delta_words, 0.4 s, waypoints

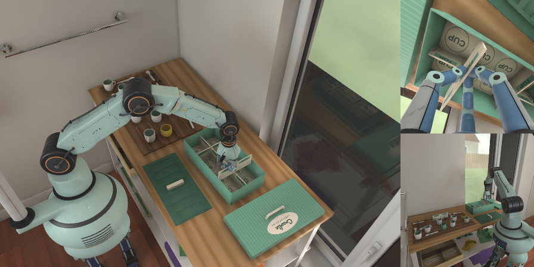R 115 1146 865, 6 100 -4, -54 7 84, 1, tips 0 -9 147, 6 6 146, -6 6 146. Base. Camera 1274, 0 73 68, 100 0 0

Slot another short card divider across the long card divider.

R down 30 tipaway 0 close 1t500511494i490492493m510493493 B501500500
